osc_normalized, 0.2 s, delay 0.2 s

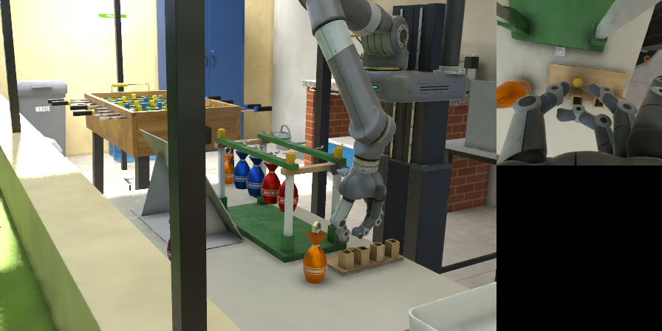R 396 323 81, -1 -18 -98, -99 -13 3, 32, tips 0 -29 176, 30 125 156, 0 27 178, -30 -26 141. Base. Camera 1205 1333 551, -44 -87 -23, -89 45 1

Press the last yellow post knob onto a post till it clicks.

[0.000, -0.001, -0.071, 0.000, 0.000, 0.000, 0.58, 0.000, 0.000, 0.000, 0.000, 0.000, 0.000, 0.000, 0.000, 0.000, 0.000, -0.003, -0.019, 0.000, 0.000, 0.000]
